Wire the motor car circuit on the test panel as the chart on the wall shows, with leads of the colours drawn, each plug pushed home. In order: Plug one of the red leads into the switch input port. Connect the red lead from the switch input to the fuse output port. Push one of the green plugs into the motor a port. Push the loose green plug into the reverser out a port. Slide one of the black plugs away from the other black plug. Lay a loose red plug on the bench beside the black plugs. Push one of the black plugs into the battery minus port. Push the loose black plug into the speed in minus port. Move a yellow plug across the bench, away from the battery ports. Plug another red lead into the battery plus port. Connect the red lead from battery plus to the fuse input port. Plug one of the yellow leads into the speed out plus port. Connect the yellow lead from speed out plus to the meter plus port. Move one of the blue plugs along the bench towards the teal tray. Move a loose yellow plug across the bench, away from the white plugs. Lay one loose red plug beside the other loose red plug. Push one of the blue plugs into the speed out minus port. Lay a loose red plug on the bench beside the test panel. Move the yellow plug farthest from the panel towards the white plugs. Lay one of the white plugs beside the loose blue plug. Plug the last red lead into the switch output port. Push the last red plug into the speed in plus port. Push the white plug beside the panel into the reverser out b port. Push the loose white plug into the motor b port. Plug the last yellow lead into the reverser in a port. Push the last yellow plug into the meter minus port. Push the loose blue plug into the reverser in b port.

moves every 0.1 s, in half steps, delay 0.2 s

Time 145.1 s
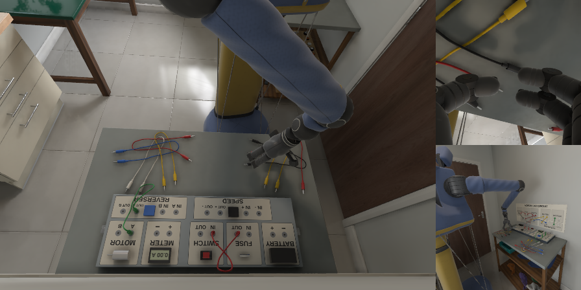C559 R557683349473596511419484443020t500478659i515520660m485521660e496532344

R502506496520452505500
R502506498520458505500
R502510500516466504500
R502520500510478503500
R502522502506488503500
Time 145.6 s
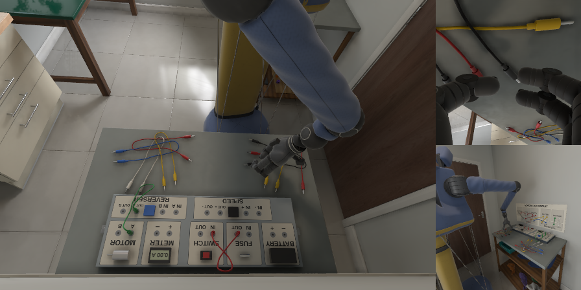C559 R557686348462591514455495411020t500478659i515520660m485521660e512532342

R502512502
hold
hold
hold
hold
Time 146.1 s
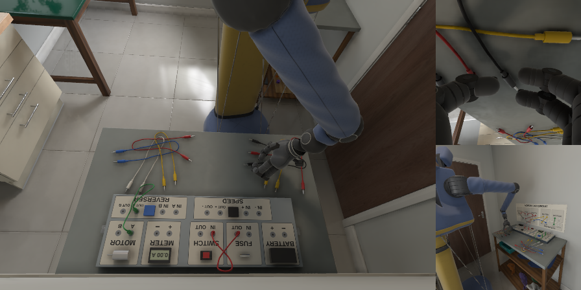C559 R557690347459590515462498408020t500478659i515520660m485521660e517535342

R499498504
R497500506
R493502505
R491502505
R491502505500502500500
R493502505
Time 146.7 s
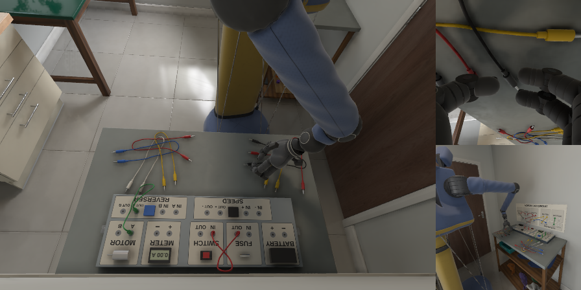C559 R556691348460590515462498408020t500478659i515520660m485521660e516535342

R493502505
R491502505
R491504507
R491504507498502500500
R491502505
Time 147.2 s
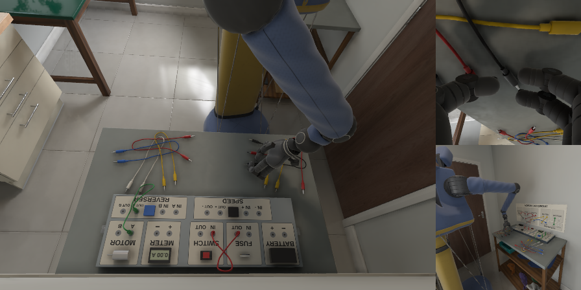C559 R554692349460590515461498408020t500478659i515520660m485521660e514536342

R493504505
R497506506
R497506506
R498508504
R496508503e508506499
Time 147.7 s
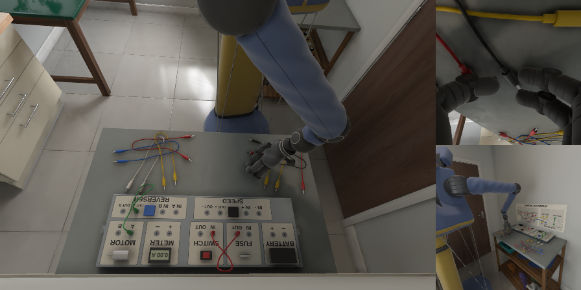C559 R552694350460590515460498408020t500478659i515520660m485521660e512537342

R496508503e508506499
R504496502i500501501e498510500
hold
hold
hold
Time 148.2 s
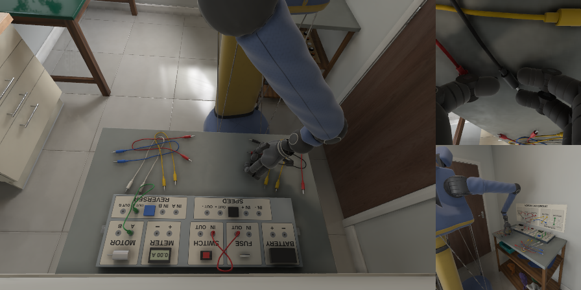C559 R551695350460591515460498408020t500478658i515520660m485521660e512537342

hold
hold
Rt500505500i500496500m500495500
hold
Ri500495500m500495500
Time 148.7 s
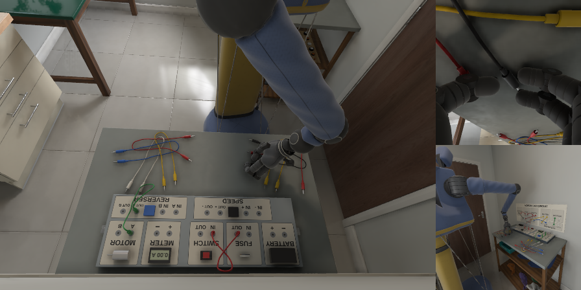C559 R551695350460590515460497408020t500478659i515520660m485521660e512538342

Rt500503500i500495500m500495500
Rt500503500i500496500m500495500
Rt500503500i500496500m500495500
Rt500504500i500496500m500495500
Rt500499500i500500501m500495500
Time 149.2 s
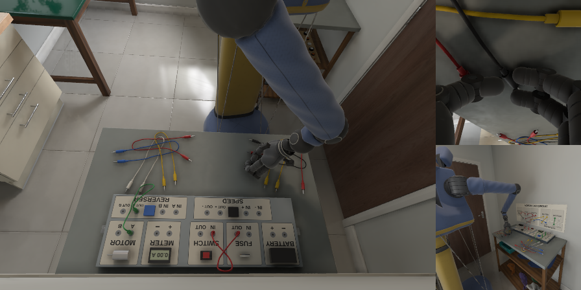C559 R551695350460590515460497408007t500484659i515513660m485513660e512538342

Rt500502498i500498499m500499499
R499500504t500506495i500495497m500498497
Rt500511494i500491496m500494496
Rt500510495
hold
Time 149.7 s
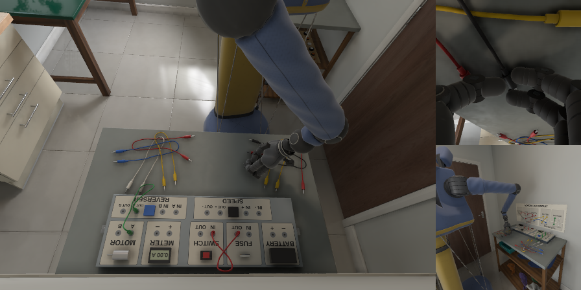C559 R551695350460591515460497408002t500486658i515513660m485508659e512538342

Ri500490495m500499500
R502496502
R502488502
R504478502t500508495i500489495
R506470501t500505498i500491496m500502502
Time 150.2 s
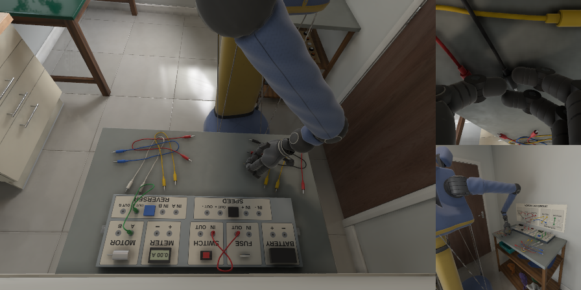C559 R551695350460591515460497408000t500487659i515513660m485503656e512538342

R508464501t500503498
R508456503
R505464505
R504482502t500504498i500492496m500501500
hold
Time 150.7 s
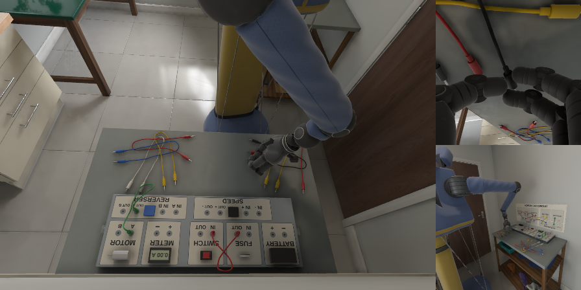C559 R552688350460591515460497408000t500487659i515513662m485504658e511532342

hold
hold
hold
R500498500500498500500
R500502498498496500500
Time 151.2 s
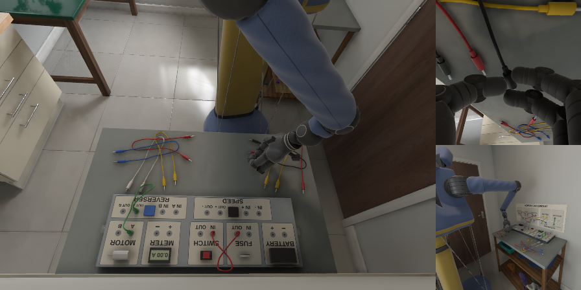C559 R553685350460590515460498408000t500487659i515513661m485505658e510531342

R502506496498496500500
R502508498496494499500
R502506496496494498500
R502506496496494498500
R501506496496494499500
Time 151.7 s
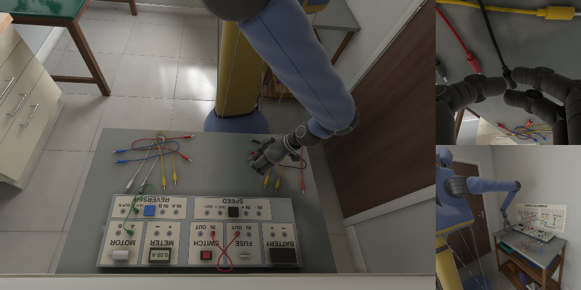C559 R553687349460591512463496407000t500487659i515513661m485505658e511531342

R500506498496494499500
R502506496496494498500
R502506496496494498500
R500506498496494498500
R500506498496494499500
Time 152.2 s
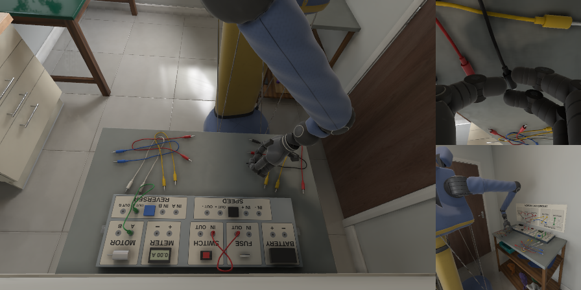C559 R553689347461592507469494405000t500487659i515513661m485505658e512532342

R502506496496494499500
R502506496496494498500
R502506498496494498500
R500506498496494499500
R502506496496494499500
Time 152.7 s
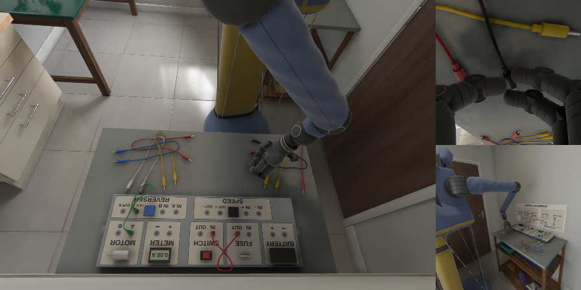C559 R553692346462593502474492404000t500487659i515513661m485505658e512533342

R502508496496494498500
R502508500e480528501
R500506502e473540503
R500508502i500492495e484526502
R500508502t500504498e496518501
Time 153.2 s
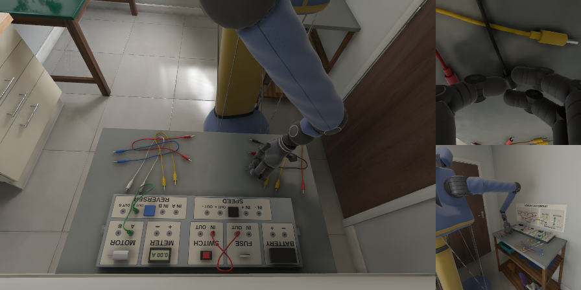C559 R553694344463593498479489403000t500487659i515513661m485505658e511535342

R502496502e500500500
Rt500506497i500491495m500499499e500500500
Ri500492496
Rm500499500
hold
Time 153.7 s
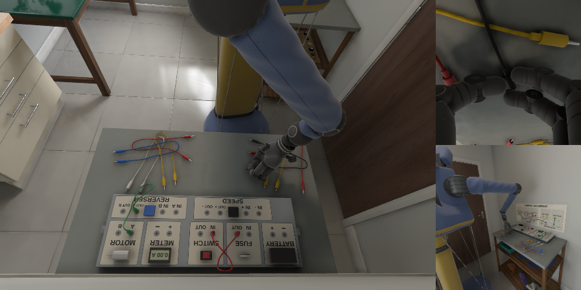C559 R553695344464593498478489403000t500486660i515512660m485505658e509538343

hold
Rt500505497
Ri500493496m500501500
Rt500504497i500494497
Rt500502499i500497499
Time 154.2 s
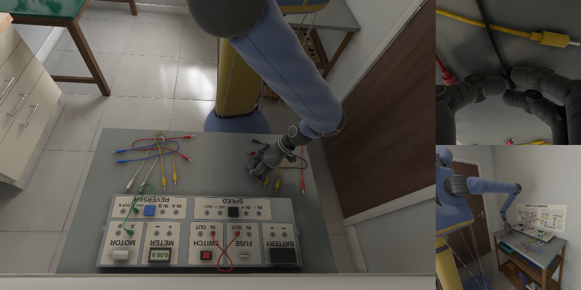C559 R553695344464593498478489403000t500486660i515512660m485504658e509538343

R501496504t500499500i500501500
Rt500498500i500502500m500501500
Rt500496500i500504500m500503500
Rt500492500i500508500m500512501
Rt500493499m500514501
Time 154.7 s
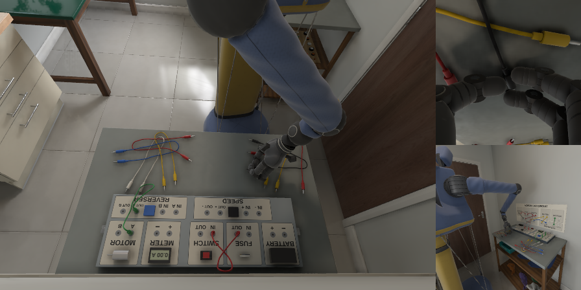C559 R553695344464593498478489403001t500485660i515513660m485505658e509538343

Rt500496499m500511502
hold
hold
hold
R500498502498508502500m500501500
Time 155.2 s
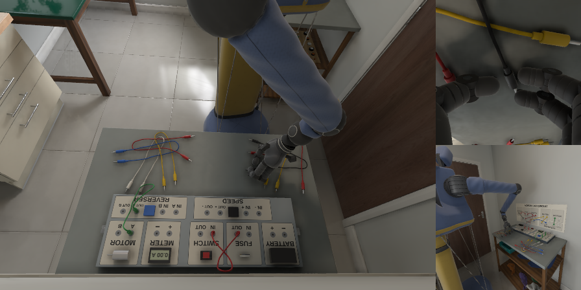C559 R553695344464593498478489403020t500478659i515520660m485519660e509538343

R500498502496520503500
R500498502494526503500
R500496502494526501500
R500496502496516501500
hold
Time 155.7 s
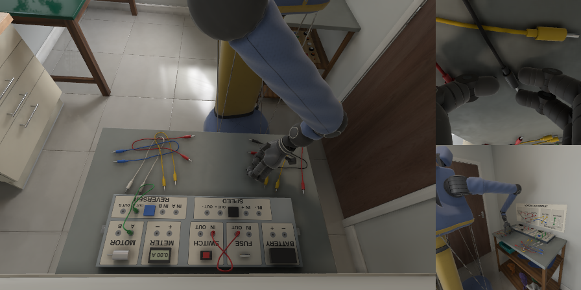C559 R553695345462592500467486407020t500478659i515521660m485520660e509540343

hold
R502496502500500500500
R504498502500502500500
hold
R502502502
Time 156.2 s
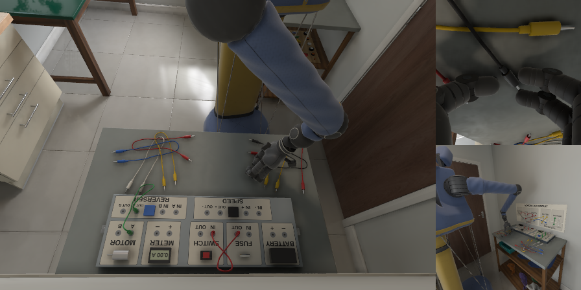C559 R553695345462592501460484410020t500478659i515521660m485520660e508540343

R500504502
R498506504
R498506504
R502496502
hold
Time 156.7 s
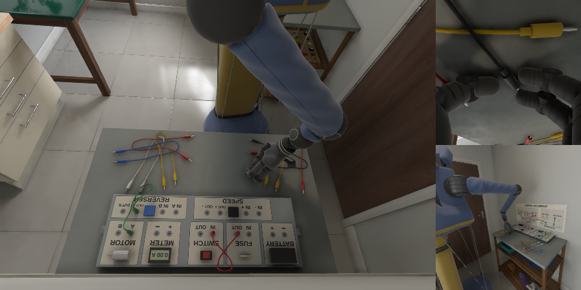C559 R553696345462592501459484410020t500478658i515521660m485521660e508541343

hold
hold
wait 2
Rt500505500i500495500m500495500
R502498502
Rt500505500i500495500m500495500
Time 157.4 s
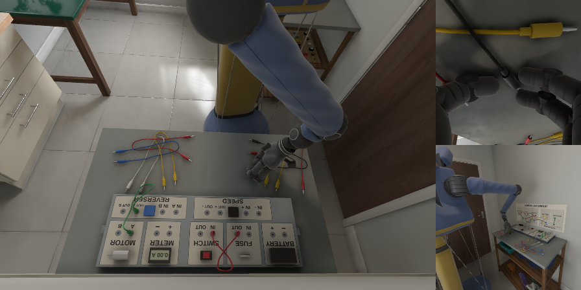C559 R553696345462592501459484410020t500478659i515521660m485520660e508541343

Rt500503500i500495500m500495500
Rt500503500i500495500m500495500
Rt500503500i500495500m500495500
Rt500504500i500495500m500495500
Rt500504500i500499501m500495500
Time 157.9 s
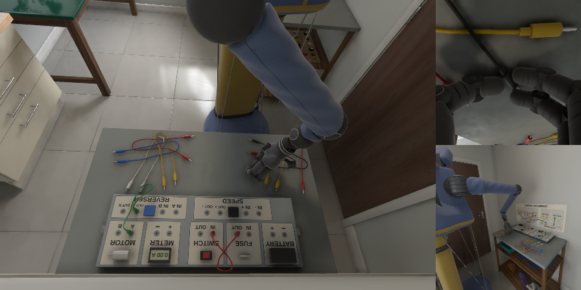C559 R553696345462592501459484410006t500485659i515513660m485512660e508541343

Rt500502498i500498499m500499499
Rt500505495i500495496m500497497
Rt500507494i500492495m500495496
Rt500506496i500493496m500497498
Rt500505497i500492497m500499500
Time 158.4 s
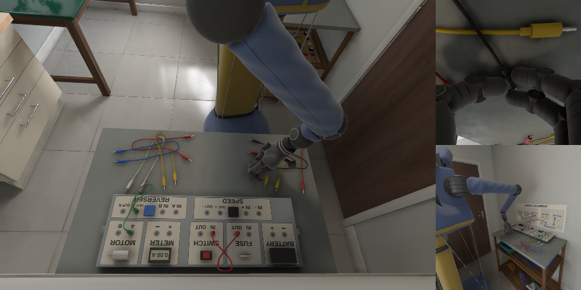C559 R553696345462592501459484410000t500487658i515513660m485507658e508541343

Rt500504498i500493498
R502496502t500502499i500495498m500502501
R502488502t500503499i500494498m500501501
R504478502i500495498m500501501
R508470503t500504498i500494497
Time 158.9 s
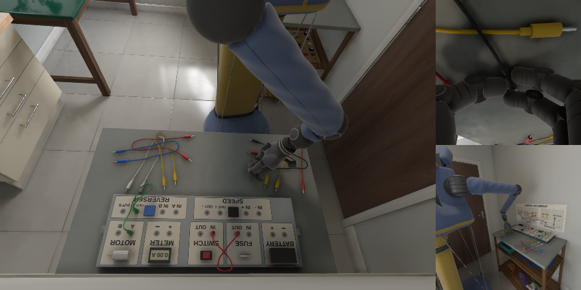C559 R553695345462592501459484410000t500487658i515512660m485505657e508541343

R508464503t500505497m500499499
R506456503i500493496
R506464503t500506497i500492496m500498499
R504482502t500503498i500494497m500500501
hold
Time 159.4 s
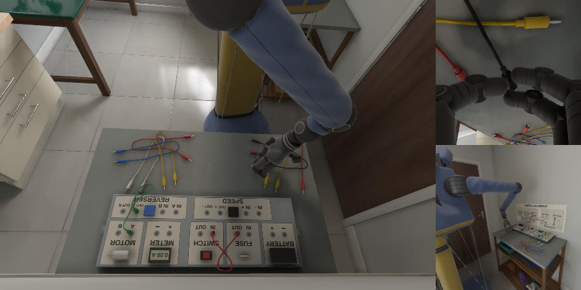C559 R554687345462592501459484410000t500488658i515512660m485505657e507535342

Rm500501501
hold
R502496502t500504498i500493497
R485494506t500506497i500492496m500499500
R456494510498502500500
R428492515493506495500t500505498
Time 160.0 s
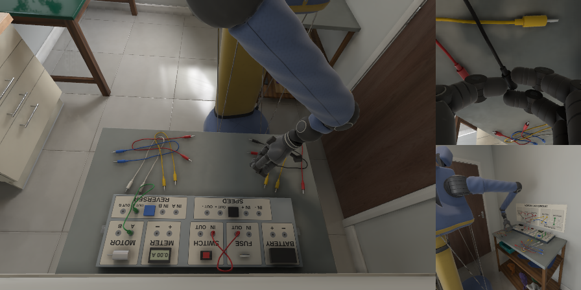C559 R554686345462592501459484410000t500488658i515512660m485505658e507534342

R409488518483510488500t500503499i500493497m500501501
R408474510474514483500t500504498
R422452492471518478500i500493496e351458541
R453434472471520476500t500505497i500492496m500499500e365450547
R492426455471522474500t500506496i500492495m500499499e387464546
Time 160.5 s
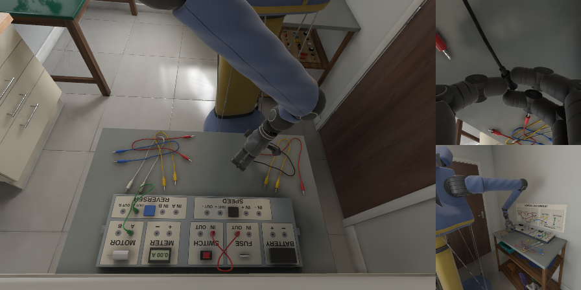C559 R535683347469595493451477416000t500488659i515511661m485504658e481529347

R522430442471522472500i500491495m500498499e393498549
R535438430470522468500e401516548
R538454426472522466500t500507496
R544466423472522464500t500508496i500490494
R550480422473522462500m500498499
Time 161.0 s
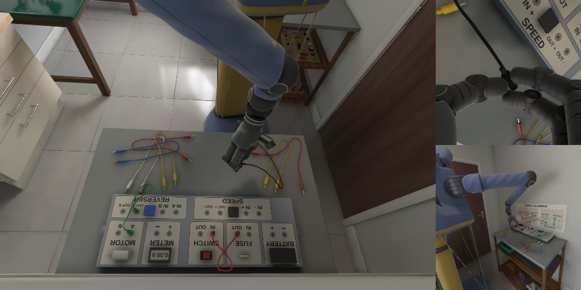C559 R533665333491595470429473435000t500488659i515511661m485503657e451523359

R553486418475520460500
R551492418477518459500i500489493e450546530
R553496416477518457500e460550527
R553496414479516457500e467554522
R554498412481514457500e480556516
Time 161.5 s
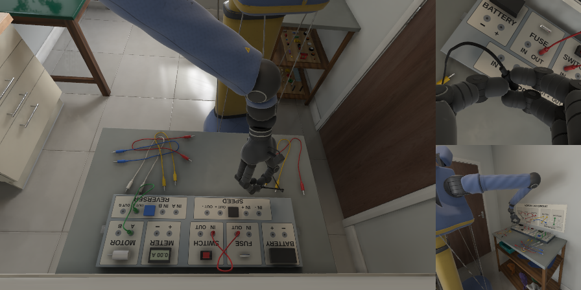C559 R547659310514585450410489457000t500489659i515511661m485502657e439531366

R556502410483510459500
R556510410487508462500
R546522421490506470500
R534544442
R519558464
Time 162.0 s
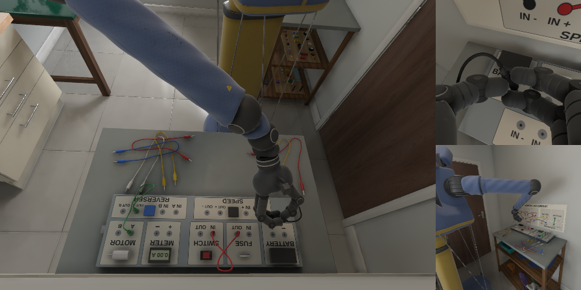C559 R562659284534569436406518470000t500489659i515511661m485502657e438544367

R508558485e528538489
R504542499e519530494
R503520504e510518497
Rt500504497i500491494m500501500e504506499
R504498502498500500500t500501499i500493495m500503501
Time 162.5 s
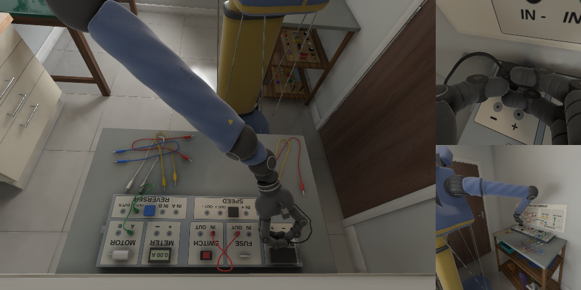C559 R566672274537565434407523471000t500489659i515511661m485502657e446554364

R504498502
Rt500503499i500492495m500501501
Rt500504498m500500501
R509502507t500505498i500491494
R526512517502500502500
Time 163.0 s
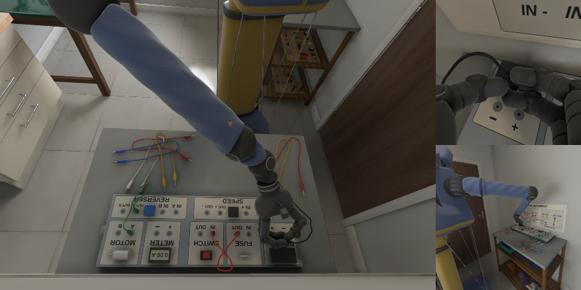C559 R567673274538564433407523470000t500488658i515511660m485503657e446554363

R539520523504500502500
R543522524504500502500
R534524520504500502500
R520524515
R507520507
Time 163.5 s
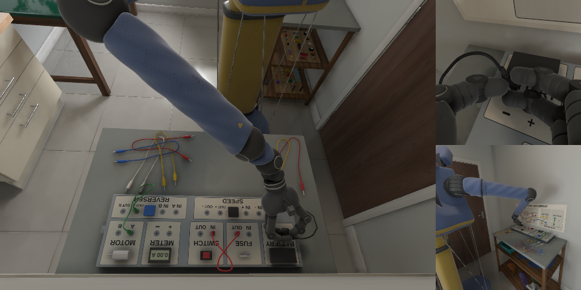C559 R574677278537566435407523471000t500489659i515511660m485503657e451557361

hold
hold
R502496502
hold
R502498502
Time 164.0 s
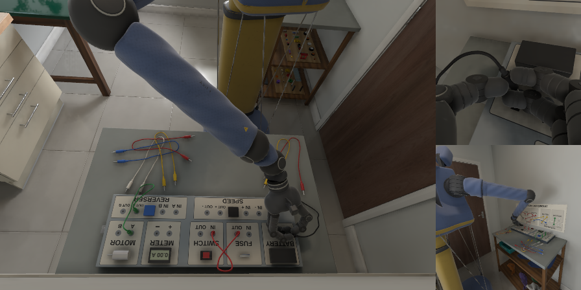C559 R576682280537567435407523471000t500489659i515511660m485503657e454560360

R501502504
R501504504
R502502502
R502502502
R502502502
R502502502
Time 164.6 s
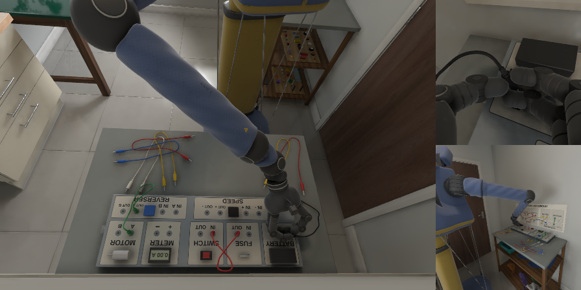C559 R576683280536567435407522471000t500489659i515511660m485503657e455561360

R502502502t500504499i500490494
R502496502t500504498i500490493m500500499
Rt500505497i500489492m500499499
Ri500489493
Rt500505498
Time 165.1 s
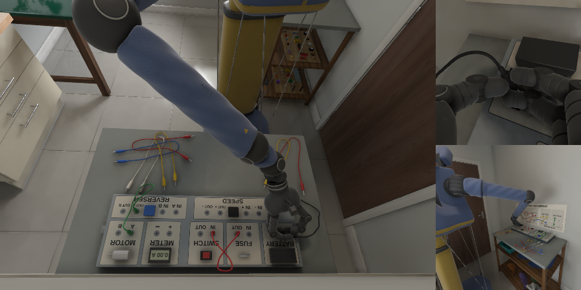C559 R577684280536567435407522471000t500489659i515511660m485503657e455561360

hold
hold
Rt500504498
R502500502t500501499i500493495m500502501
R501504504500500498500
R499504506506500501500i500492495
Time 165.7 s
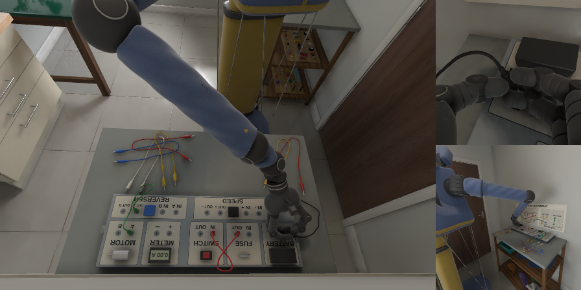C559 R577684280537567435407522471000t500489659i515511660m485503657e455561360

R495502505514502504500t500504499m500501501
R495500505518504504500
R493498507517506506500
R493498507519506507500t500505498i500491494m500499499
R495500507519506507500t500506497m500498499
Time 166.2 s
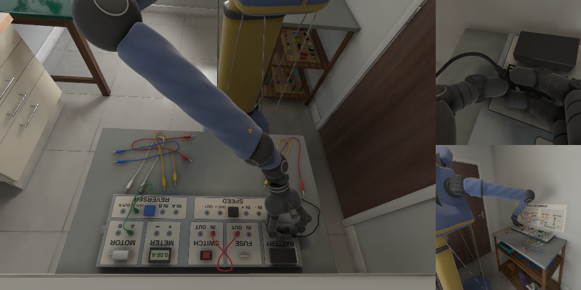C559 R576685281535572440406524474000t500488659i515511660m485504658e456560359

R495500507519506507500t500507497i500489493
R495500507519506507500t500508496m500497499
R495500507519504507500i500488492
R495500509519504509500
R497500508513504506500
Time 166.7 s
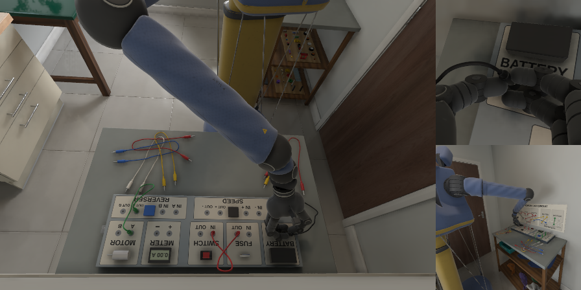C559 R574685282527584453404522484000t500487659i515512661m485502657e460556357

hold
R501500504
hold
Rt500509495m500499499
R501500504502500502500t500514491i500483489m500495496
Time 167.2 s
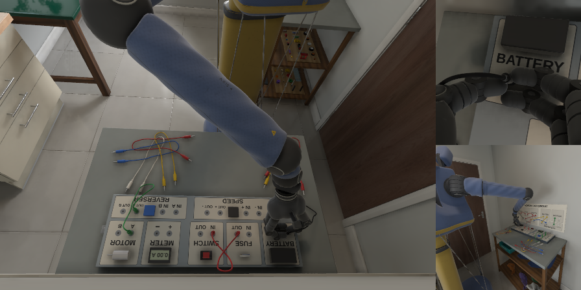C559 R573685282524588459403521487000t500487660i515512660m485502657e463555355

R502502502504500502500t500516489i500482488m500493495
R502506502505498505500t500517490i500481488m500493496
R501510504507498507500t500518487i500483491
R501510504511496509500
R502510502515496512500
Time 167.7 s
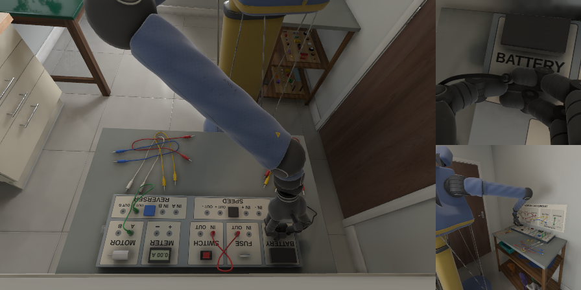C559 R573686282522590461403518487000t500488660i515512660m485500656e465554354

R499516504519494512500
R499520504519494512500
R499520504515496510500
R498518504511498507500
R496516503505498505500
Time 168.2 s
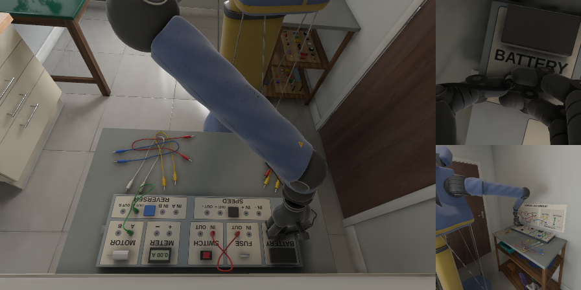C559 R573688282515596475402511484000t500489657i515513661m485499656e475553350

hold
hold
R495510505t500516490i500483491m500496497
R495508505t500508495i500490495m500503501
R495496505505500505500t500496500i500502498m500514503
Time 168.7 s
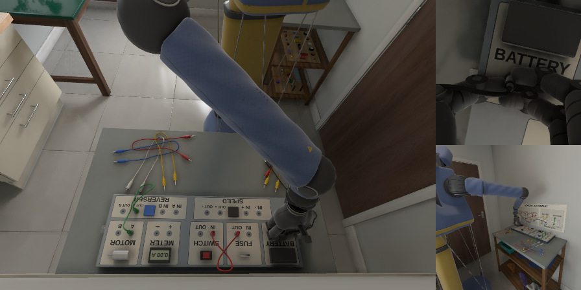C559 R573689282513597478402509484000t500489657i515512660m485499655e480552349

R498484504513500508500t500489502i500508499
R502476502515500508500t500489502i500509499m500518504
R504470502513502508500t500491501i500507500m500513503
R506472503513502510500t500497500i500503501m500507502
R506472501515500510500t500501500
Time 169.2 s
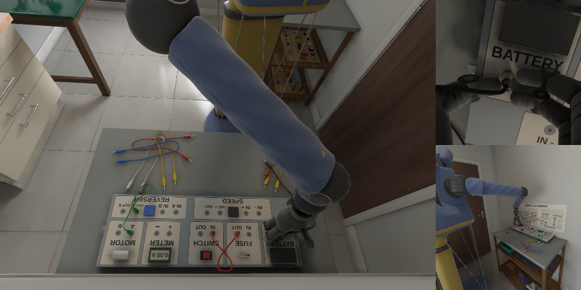C559 R572686283508599487401506485017t500478659i515519660m485516659e484550347

R506474501517500510500
R504476501515502508500t500501500i500499500
R504484501
R502492502502500502500
hold
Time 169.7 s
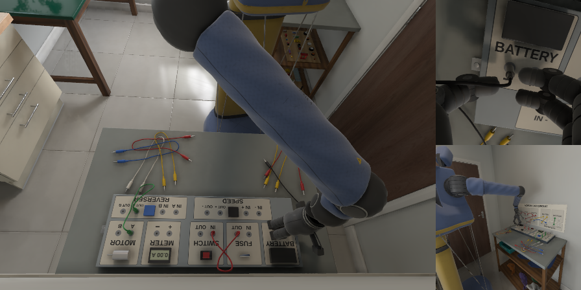C559 R573680283500600500401500486020t500478659i515521660m485520660e495546345

hold
R502500502t500504500i500496500m500495500
R500502502t500505500i500495500
Ri500495500m500494500
Rt500504500i500495500m500494500
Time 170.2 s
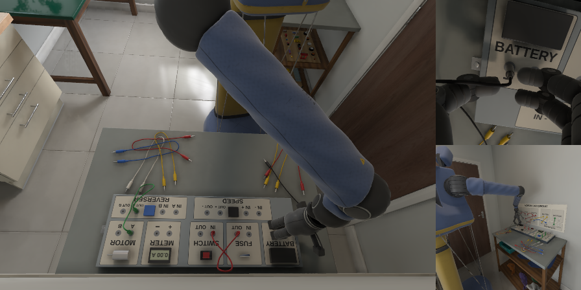C559 R573680283500600501401500486016t500480659i515518660m485518660e496546344

Rt500503500i500495500m500495500
Rt500504500i500495500m500494500
R502498502t500504500i500495500m500494500
Rt500504500i500495500m500494500
Rt500505500i500500499m500494500
